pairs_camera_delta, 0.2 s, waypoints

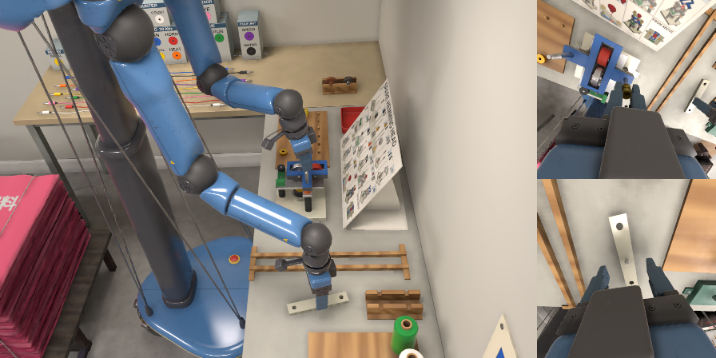R 129 297 1287, 9 71 70, 19 67 -71, 68. L 108 -44 1418, 26 67 70, 21 67 -71, 17. Base. Camera 1175, -9 -71 -69

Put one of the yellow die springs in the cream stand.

R: position x=+0 y=-1 z=+0 rotation rx=-0.2 ry=+0.1 rz=+0.1 | L: position x=+0 y=+9 z=+9 rotation rx=-0.2 ry=+0.3 rz=+0.1 grip=-10 | base forward=+0 left=+0 turn_left=+0.0
